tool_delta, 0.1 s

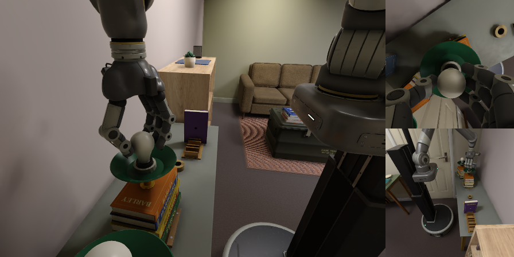R -113 218 353, 0 100 0, 66 0 75, 50, tips 0 -35 176, 30 29 178, 0 39 178, -30 30 178. Base. Camera 510, 1 46 89, 100 -2 0

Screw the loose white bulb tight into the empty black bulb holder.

R500501500500500500484t500523491i500492497m500482496r500492497 B500500500
